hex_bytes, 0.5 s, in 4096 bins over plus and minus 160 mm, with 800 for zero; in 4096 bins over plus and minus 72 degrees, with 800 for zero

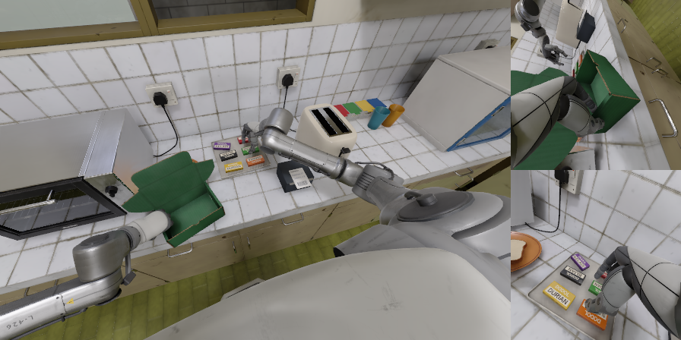R -35 575 563, -25 97 -5, -43 -6 90, 29, tips 13 19 134, 16 82 136, 7 47 80, -11 43 71. L -319 630 238, -32 87 38, -76 0 -64, 0, tips 16 -38 134, 18 -58 135, 7 -49 67, -12 -47 60. Base. Head -23 53. Camera 693, 0 80 60, 100 0 0

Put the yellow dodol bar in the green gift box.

8EA7C99668038B3908B718008008008008008008008008008008008007F281C800800800800FFF800800800800800800800800800800800800800800800800800
